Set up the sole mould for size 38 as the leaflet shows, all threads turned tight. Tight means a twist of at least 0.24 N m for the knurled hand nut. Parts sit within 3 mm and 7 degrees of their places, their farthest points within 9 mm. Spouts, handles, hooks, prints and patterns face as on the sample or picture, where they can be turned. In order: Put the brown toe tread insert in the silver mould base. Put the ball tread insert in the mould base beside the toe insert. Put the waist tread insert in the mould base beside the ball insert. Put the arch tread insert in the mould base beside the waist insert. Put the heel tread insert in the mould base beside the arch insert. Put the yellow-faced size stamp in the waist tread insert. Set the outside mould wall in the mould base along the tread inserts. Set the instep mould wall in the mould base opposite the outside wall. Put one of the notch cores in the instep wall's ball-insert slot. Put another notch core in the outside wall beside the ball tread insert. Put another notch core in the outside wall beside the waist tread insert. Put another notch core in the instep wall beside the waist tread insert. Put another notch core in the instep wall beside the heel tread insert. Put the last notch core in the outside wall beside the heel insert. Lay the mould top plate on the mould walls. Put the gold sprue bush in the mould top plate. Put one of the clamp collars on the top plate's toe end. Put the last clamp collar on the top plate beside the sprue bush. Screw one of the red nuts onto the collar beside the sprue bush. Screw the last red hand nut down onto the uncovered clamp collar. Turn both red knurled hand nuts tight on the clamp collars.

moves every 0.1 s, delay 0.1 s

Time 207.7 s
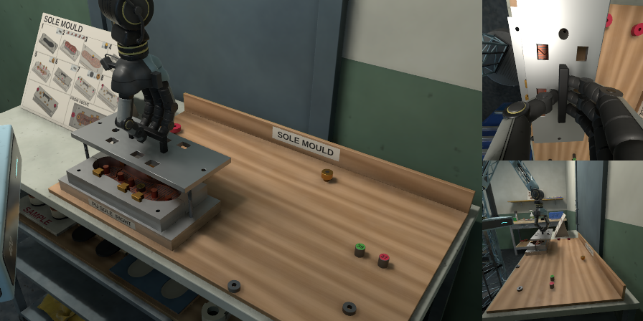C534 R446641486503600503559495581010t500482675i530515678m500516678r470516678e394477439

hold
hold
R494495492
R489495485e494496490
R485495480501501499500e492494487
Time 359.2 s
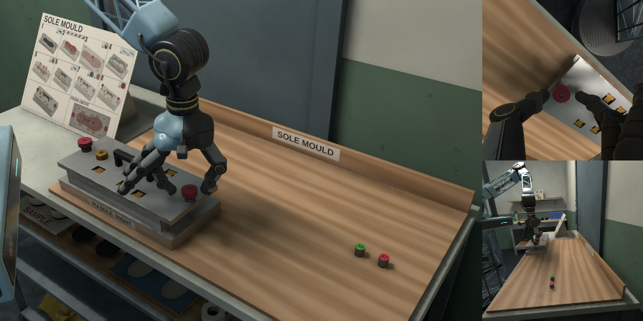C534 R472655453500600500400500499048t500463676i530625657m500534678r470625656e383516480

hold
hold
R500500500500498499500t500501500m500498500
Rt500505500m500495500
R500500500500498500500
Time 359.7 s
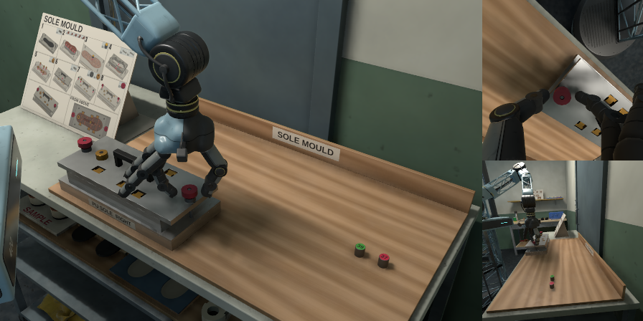C534 R472655453501600500400501499047t500464676i530625657m500533678r470625656e383517481

Rt500505500m500495500
Rt500505500m500495500
R500500500500499500500t500505500m500495500
Rt500505500m500495500
R500500500500498500500t500499500m500495500
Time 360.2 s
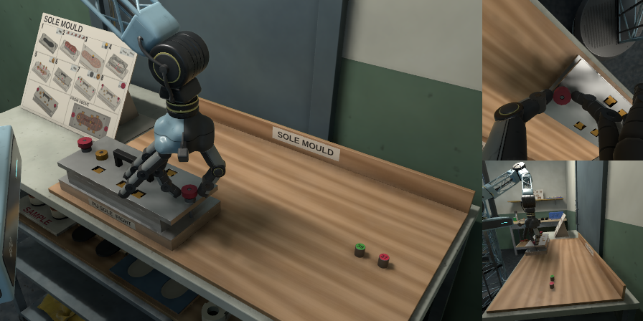C534 R472655453500600500400500497032t500471676i530625657m500526678r470625656e384517480

R500500499500495500500t500504499i500499501m500493498r500499501
R500500499500491500500t500513496i500494505m500480493r500493506
R500500499500485500500t500522492i500493506m500469486
R500499500500480500500t500523491i500492506m500466484r500492506
R500499500500476500500t500524491i500492506m500465484r500492506
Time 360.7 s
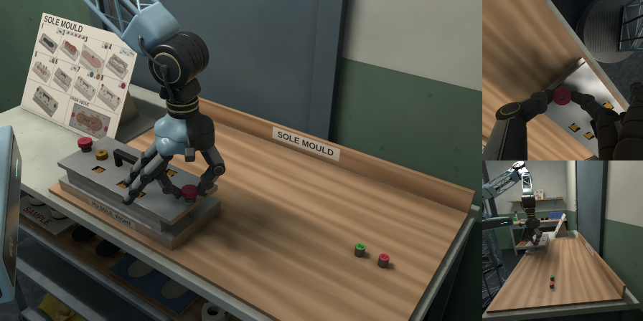C534 R472655453500600500402500480027t500473675i530619662m500523677r470619662e385515479

R500499499500477500500i500492506m500466484r500492506e503494496
R501499499500485500500i500492505r500492505
Ri500492505r500492505
Ri500492505r500492505
Ri500492505r500492505
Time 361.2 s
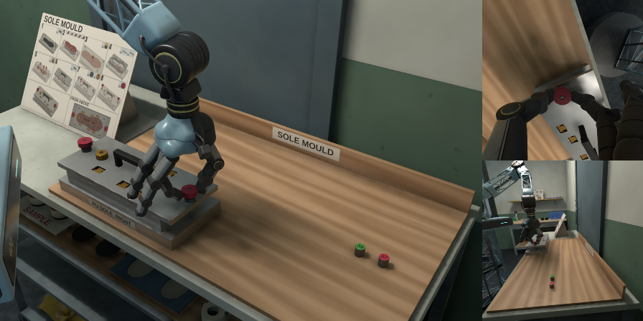C534 R472655453500600500410500456026t500474675i530608669m500523677r470608669e386513478

R500499499500498499500i500492505r500492505
R500499499500488500500
R500499499500476500500
R501499499500465500500e509487491
R501499499500458499500
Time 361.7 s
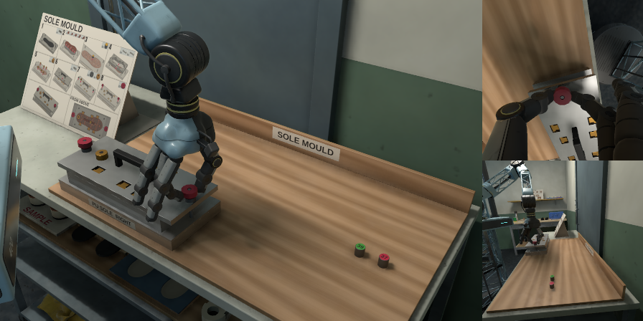C534 R472655453500600500422500437026t500474675i530598675m500523677r470598675e388511476

R501499499500454500500e511484488
R501499499500453500500
R501499499500453500500
R502499499500454500500e514484485
R502499500500454500500
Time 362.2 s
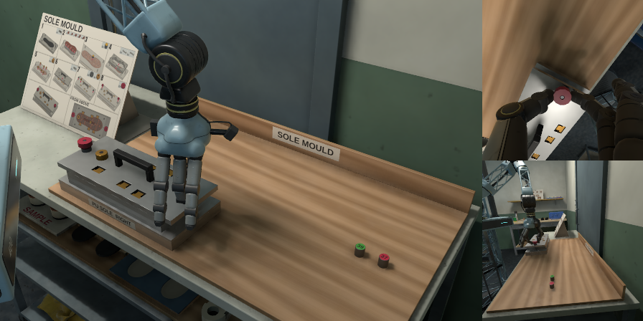C534 R472655452500600500492500400026t500473675i530598676m500523677r470598676e394502470

R502499500500453500500e514485484
R502499500501453500500
R502499500501452500500e517484482
R502499501500451500500
R502499501500450500500
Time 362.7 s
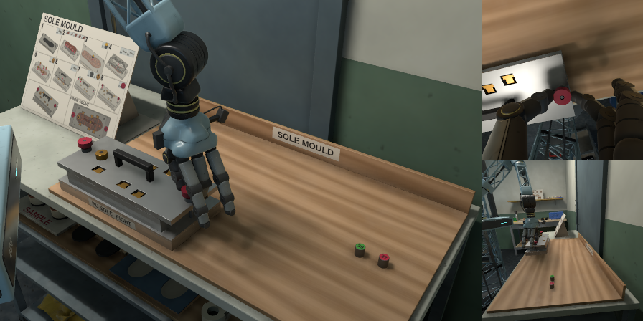C534 R473655452500600500569500427026t500473675i530598676m500523677r470598676e402495461

R501499501500450500500e518485480
R501499501501450500500
R501499502500449500500e518488480
R501499502500448500500
R501499502500447500500e518490481
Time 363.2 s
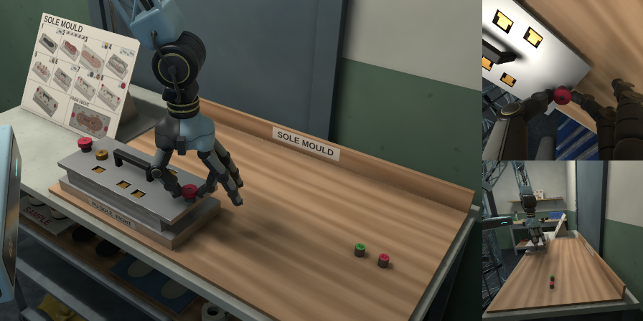C534 R473655452501600500600499508026t500473675i530598676m500523677r470598676e411488451

R500499502501446501500
R500500502500445501500e518492480
R500499502500444500500
R499499502500443500500
R499500501500443501500e518494481
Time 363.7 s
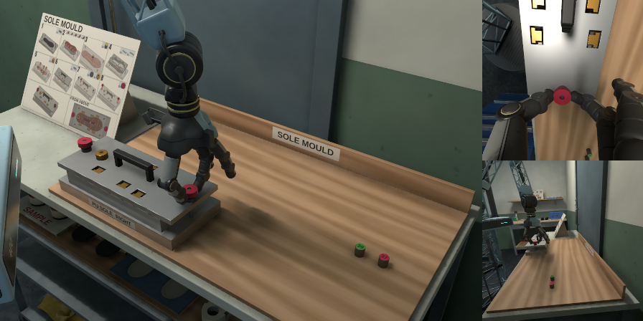C534 R473655452501600500549500587026t500473675i530598676m500523677r470598676e420483441

R499499501500442501500
R498499501500442501500
R498499501501449500500e515496484
R499499500501470500500
R499500500500489500500
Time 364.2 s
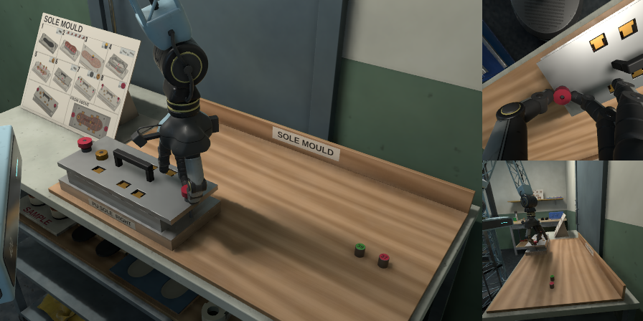C534 R473655453500600500463500593026t500473675i530598676m500523677r470598676e429480431

R499500500
hold
Rt500515495m500477491
R499500500500500500500t500504499m500494499
R499500500500499500500t500499500m500501500
R499500500500500500500
R499500500500503501500t500500499
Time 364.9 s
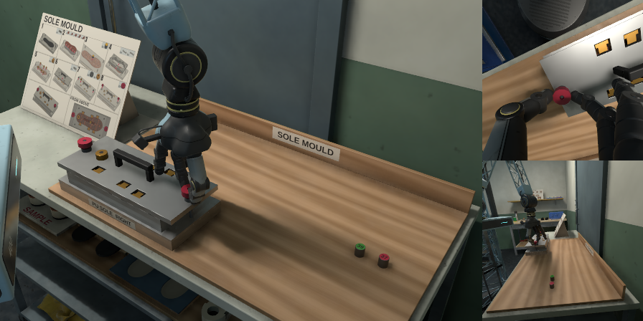C534 R473655453501600500453500588030t500471676i530598676m500524678r470598676e430480431

R500500500500508500500t500500499m500501500
R500500500500518500500t500497500m500503500
R500500500500536500500t500495500i500511494m500507500r500511494
R500500500500551500500t500495500i500519488m500505500r500519488
R501500500500558500500t500497500i500518488r500518488
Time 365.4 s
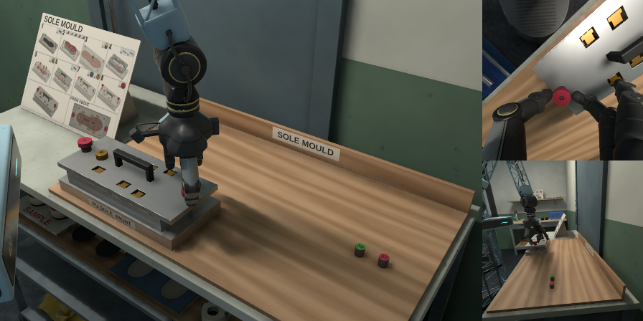C534 R473655453500600500489500599038t500467675i530604673m500529678r470604672e428481433

R500500500500559500500t500500501i500515489r500514489e479506522
R501500499500558500500t500501500i500510492r500510492
R500500500500556500500t500501500
R500499499500555500500i500503497r500504497
R500500499500554500500e479510523
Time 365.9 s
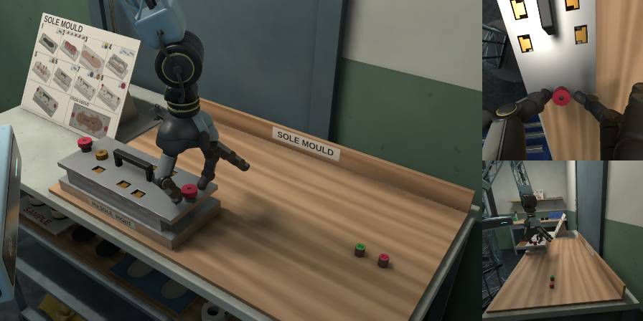C534 R473655453500600501580499561041t500466676i530623658m500531678r470624658e419484443

R500500499500552500500i500502498
R500500500499551500500i500504496
R500500499500551500500r500502498
R500500500500550500500e480514521
R500500500500549500500
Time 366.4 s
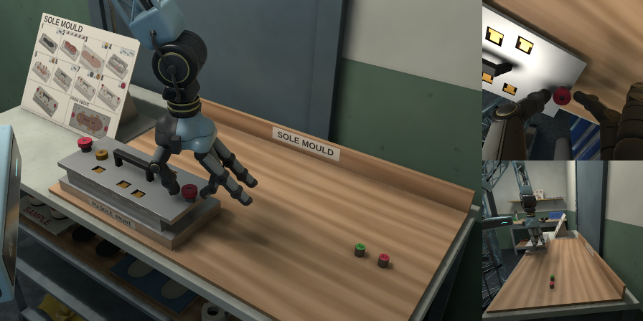C534 R473655452501600501596500472041t500466676i530622660m500531678r470623659e409489453

R500500500499549500500
R500500499500549500500r500503497e481515520
R499500499500548500500
R499500500500547500500
R500500500500547500500e483516518
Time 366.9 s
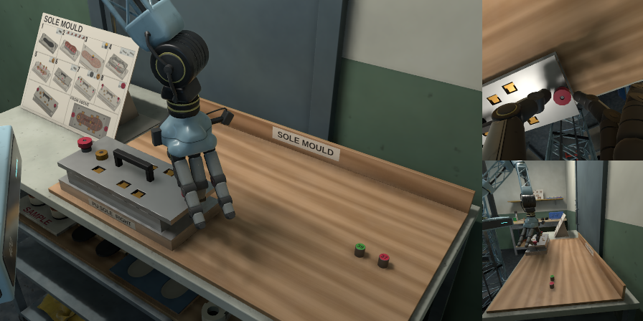C534 R473655452500600500548500412041t500466676i530622660m500531678r470623659e399497463

R500501499500546500500
R499501500499545500500
R499500500499545500500e485516515
R500500500500545500500
R500500500500545500500e487517514
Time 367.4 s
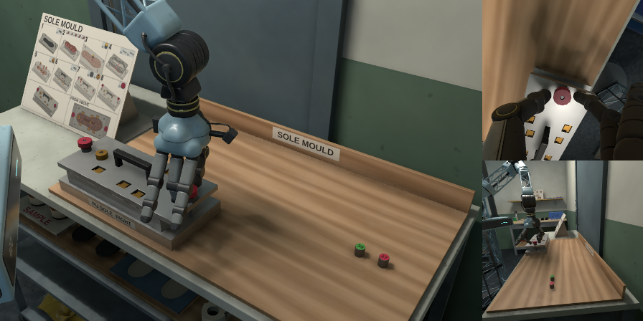C534 R472655452500600500460500408041t500466676i530622660m500531678r470622659e392505472

R500500500500545500500
R500500500500545500500
R499500501500545500500e489516512
R500500500500545500500
R500500501500543500500e489516511
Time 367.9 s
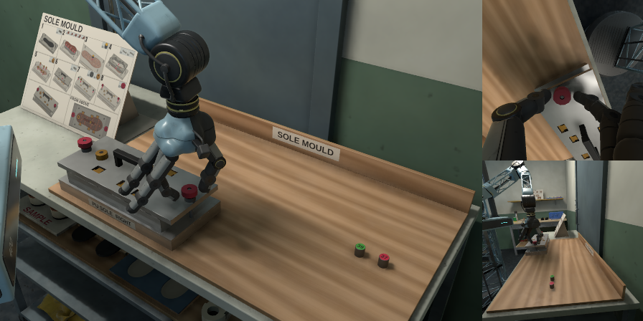C534 R472655453500600500406500466041t500466676i530622660m500531678r470622659e386513478

R500500499500529500500
R500500499500512500500
hold
R501500500500500500500
hold
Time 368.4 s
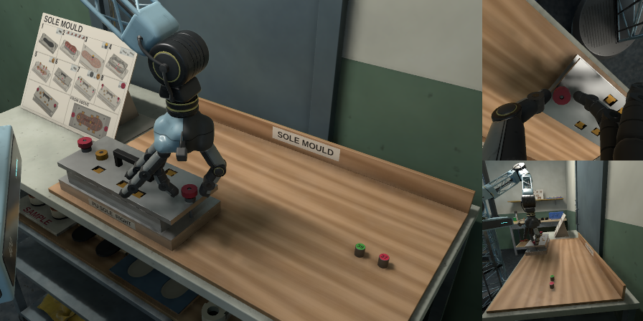C534 R472655453500600500400500499041t500466676i530622660m500531678r470622659e383517481

hold
R500500499500498500500t500501500i500503497m500499500r500502498
R500500499500497500500t500504500m500496500
R500500500500497500500t500505500m500495500
R500499500500497500500t500505500m500495500
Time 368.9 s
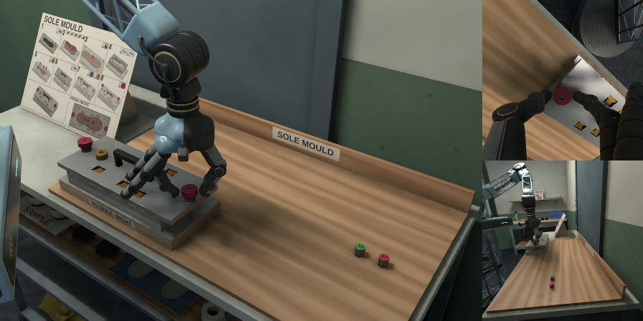C534 R472655453500600500400500497037t500468676i530621660m500528678r470622660e383517481

R500499500500495500500t500505500m500495500
R500500499500492500500t500505500m500495500
R500500499500485500500t500503499m500495498
R499500499500478500500t500512496i500501499m500481493r500500499e503494496
R499500499500468500500t500520492i500497503m500469486r500496503
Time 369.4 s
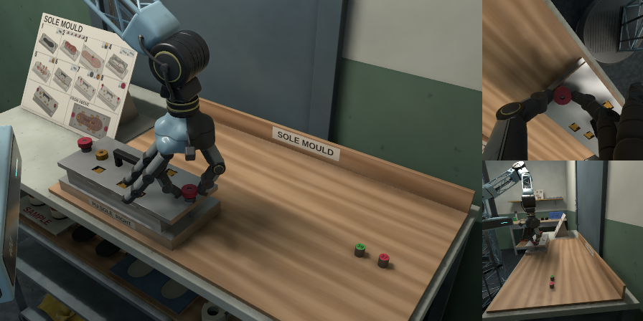C534 R473655453500600500402500480029t500472676i530621660m500525678r470621660e384516480

R500500500500460500500t500523491i500493505m500466484r500493505
R500499499500456500500t500524490i500492506m500466484r500494504e510485490
R500499499500456500500i500492506r500497502
R500499500500456500500t500523491i500492505r500499500
R501499499500455500500i500494504e511484486
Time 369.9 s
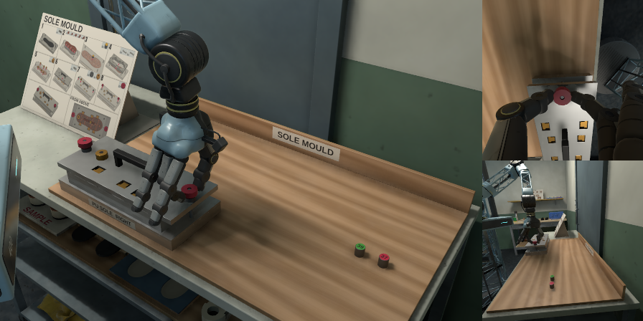C534 R472655452500600500439500420026t500473675i530611668m500523677r470606671e388509475

R501499499500454500500
R501499500500453500500i500496502r500504497e512484486
R501499500500454500500
R501499500500454500500e515483484
R501499500501453500500i500496502e516483483
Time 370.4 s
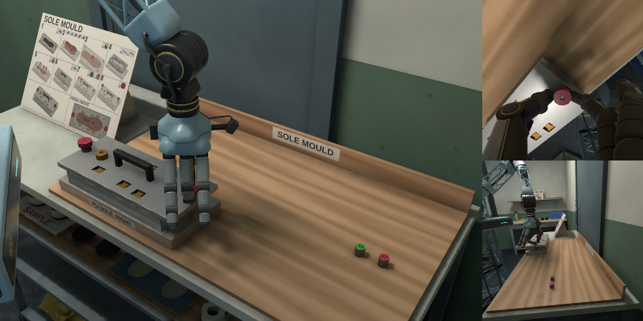C534 R473655452501600499517499401026t500473675i530603673m500523677r470602674e395501468

R501499500501452500500
R501499500500451500500i500496502
R501499500500451500500e517485481
R501499501500451500500i500497501
R501499501500451500500
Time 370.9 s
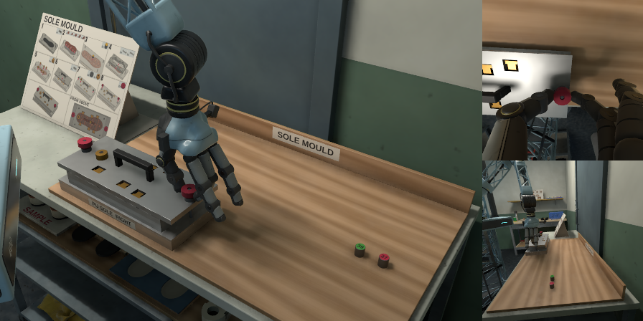C534 R473655452501600500581499442026t500473675i530599675m500523677r470602674e403493459

R501499501500450501500i500497501e519487480
R501499501500448501500
R501499501500447500500e519489479
R500499501501446500500
R500499501501445501500e519491479
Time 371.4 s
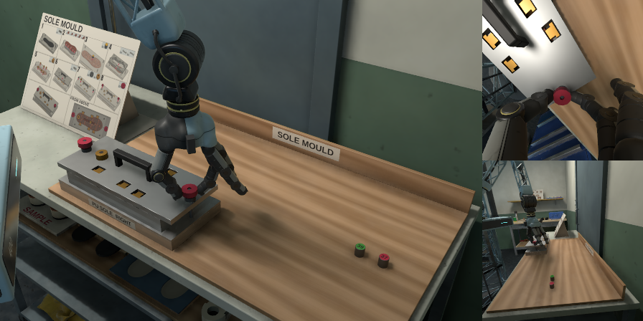C534 R473655452501600500593499537026t500473675i530595676m500523677r470602674e413486449

R500499501500444501500
R500499502500452500500
R500499501500473500500
hold
hold
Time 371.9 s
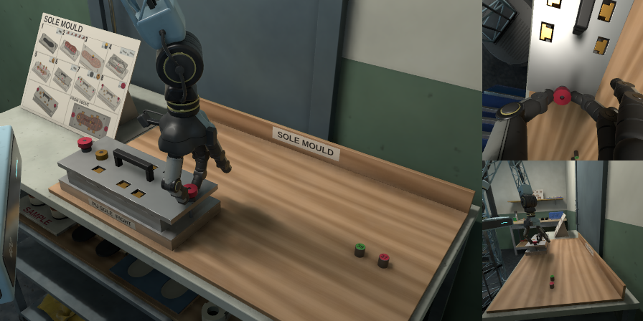C534 R473655453501600500544499590026t500473675i530595676m500523677r470602674e421483439

hold
R500500501500489500500
R499500501500476500500
R499499501500463500500
R499499501500455501500e513496487
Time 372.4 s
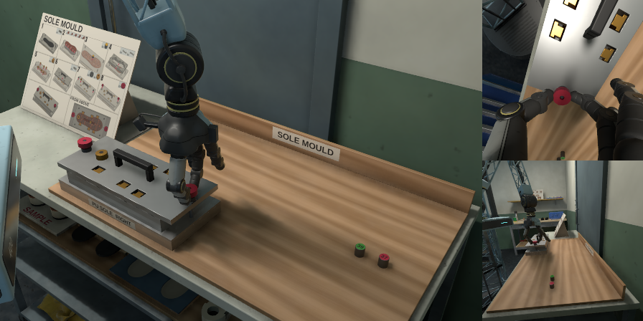C534 R473655453501600500523499597026t500473675i530595676m500523677r470602674e423482438

R499500501500451501500
R499500501500453500500
R499499501500469500500
hold
hold
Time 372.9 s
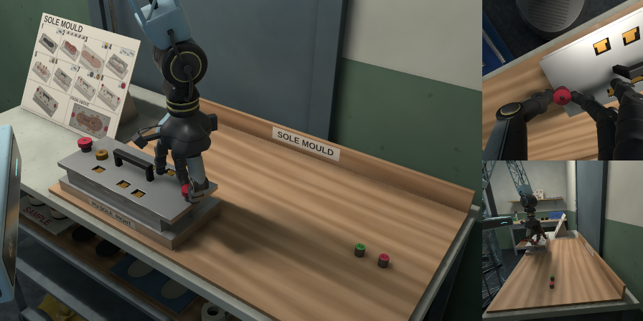C534 R473655453500600500456500590026t500473675i530595676m500523677r470602674e429480431

hold
R499500500500500500500t500512496m500482494r500503498
R499501500500499500500t500501500m500499500r500501500
R499500500500500500500t500499500m500501500
R500500500500503500500r500501499
R500500500500508500500t500500499
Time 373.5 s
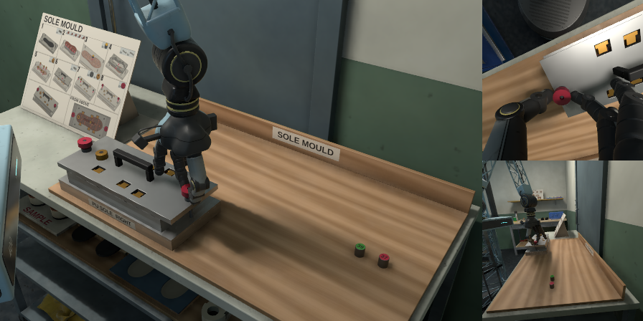C534 R473655453500600500453500588030t500471676i530595676m500524678r470602674e430480430

R500500500500515500500t500500499i500502499m500501500
R500500500500532501500t500496500i500505497m500506500r500505497
R500500500500548501500t500496500m500506500e484504518
R500500500500557500500t500496500m500504500
R500500500499559500500t500499500i500510495r500508495
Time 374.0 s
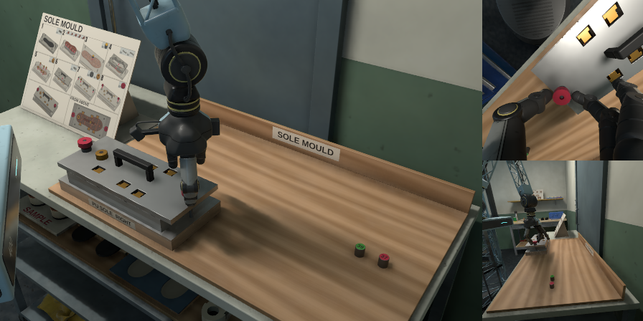C534 R473655453500600501495499600038t500468675i530599674m500529678r470605672e426481434

R500500499499558500500i500513492r500513491
R501500499500557500500i500515491m500501500e480508522
R500500500500555499500i500513491r500507494
R500500500500554500500i500510493r500505495
R500500500500553500500i500508494r500505496
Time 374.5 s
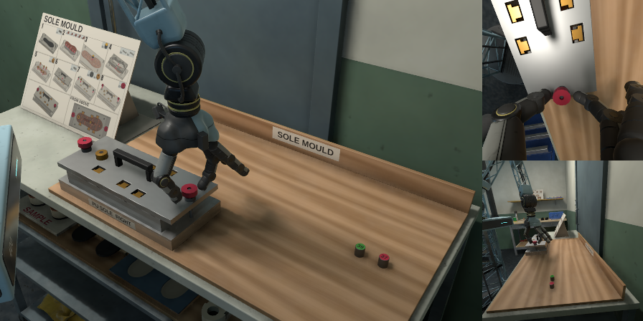C534 R473655453500600500583499556041t500467675i530616664m500531678r470617664e416485445

R501500499500552500500r500510491e480511521
R500500499500551500500i500502498r500509492
R499500499500550500500r500505496
R500500499500549500500i500502498r500504496e480514521
R500500499499548500500i500504496r500502498
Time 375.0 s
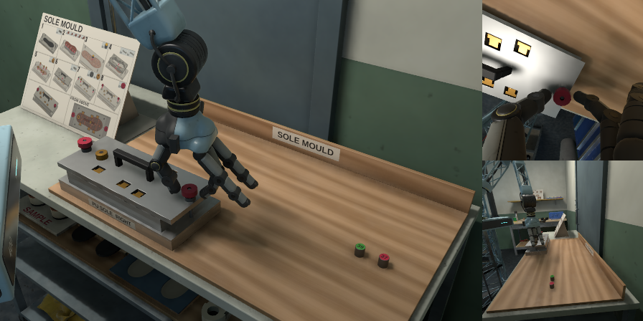C534 R473655453500600501594500467041t500467675i530622659m500531678r470623659e407490455

R499500501499548500500
R500500500500548500500
R500500499500548500500e483516518
R500500499500547500500
R499501500500546500500e483518518
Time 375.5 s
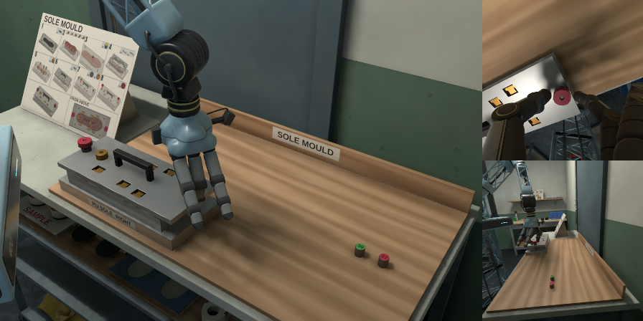C534 R473655452500600500543500410041t500467675i530622659m500531678r470625657e398498465

R499500500500546500500
R499500500500545500500
R499500500499545500500e486516515
R500500499499545500500
R500500500500545500500e487518514
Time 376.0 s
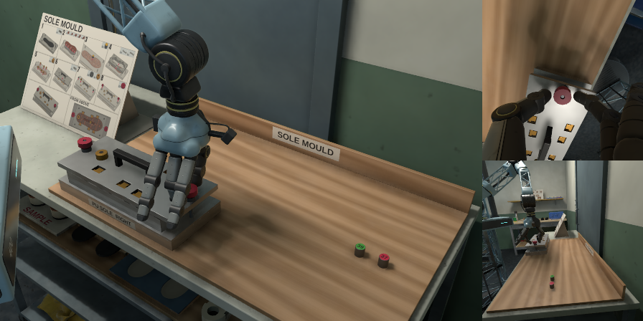C534 R473655452500600500456500410041t500467675i530622659m500531678r470625657e390507473

R500500500500545500500
R500500500500545500500
R500500501500545500500e490516511
R500500500500544500500
R500500500500532500500
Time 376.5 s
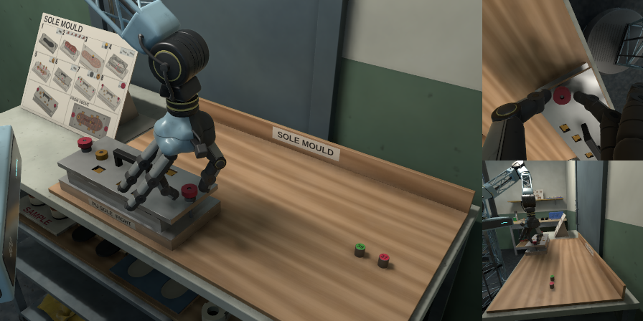C534 R472655453500600500405500470041t500467675i530622659m500531678r470625657e384515479

R500500500500516500500
hold
hold
Rt500499500i500503498
R501500499500498500500t500503500m500497500
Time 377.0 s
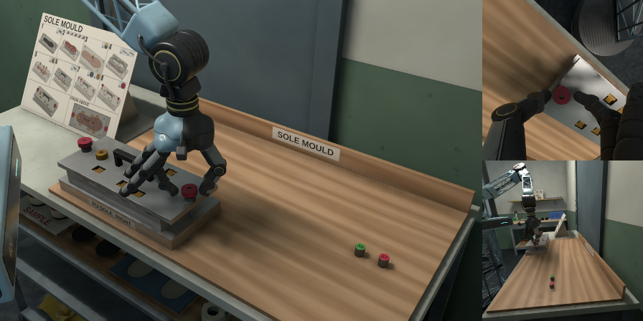C534 R472655453500600500400500500041t500467675i530622659m500531678r470625657e382518481

R500500499500497500500t500504500m500496500
R500500499500497500500m500496500
R500500500500497500500t500504500m500496500
R500500500500495500500t500504500m500496500e499501501
R500500500500491500500t500499500m500496500
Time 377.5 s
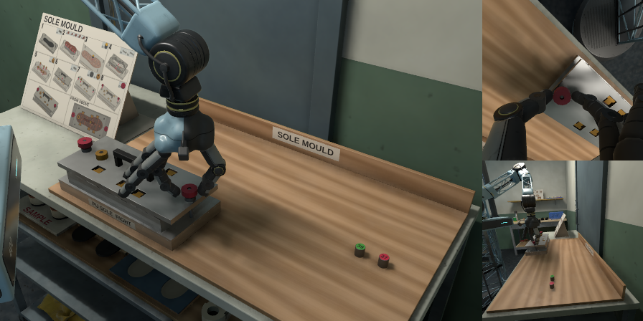C534 R472655453500600500400500496033t500470675i530624657m500527678r470625657e383517481

R500500499500485500500t500499500m500499500
R500500499500478500500t500509498i500497503m500488496r500497503
R500500499500469500500t500518494i500493506m500475490r500493506e506490493
R500499500500461500500t500524491i500493506m500466484r500493506
R500499500500456500500i500492506r500492506e509486490
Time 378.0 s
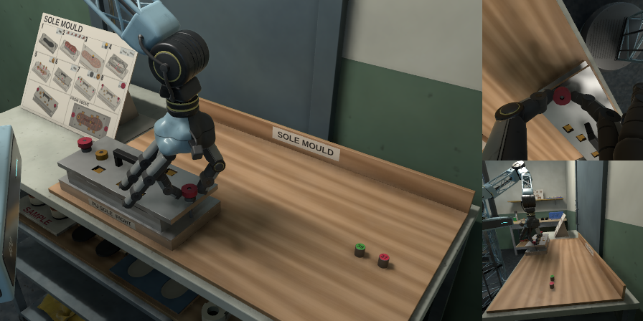C534 R472655452500600500407500464028t500472675i530622659m500524677r470622659e385514479

R501499499500455500500i500492506m500466485r500492506
R500499499500455500500t500522492i500492506r500492506e511484488
R501499500500455500500i500492505r500492505
R501499500500454500500i500492505r500492505e512484486
R501499500501454500500i500492505r500493504e512484486
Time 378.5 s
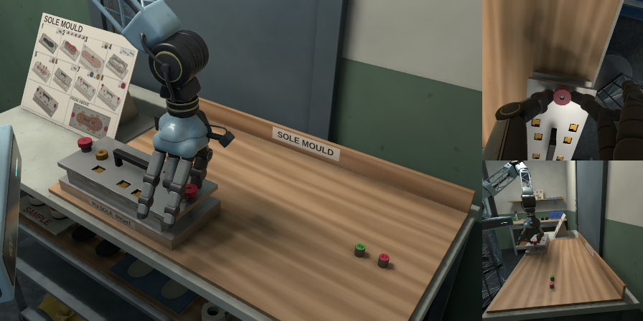C534 R472655452500600500453500412027t500473675i530611668m500523677r470611668e390506473

R501499500501454500500i500492505m500466484r500492504
R501499500500454500500
R500499500500454500500r500494503e514483483
R500499500500453500500r500494503
R501499500500452500500e516484482
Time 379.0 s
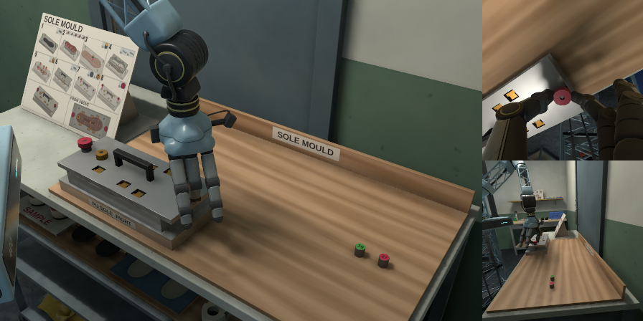C534 R473655452501600500533499406027t500473675i530600675m500523677r470600674e397498465

R501499500500451500500
R500499500500451500500e518485481
R500499500500451501500
R500499501500451501500e518487481
R500499501501450501500
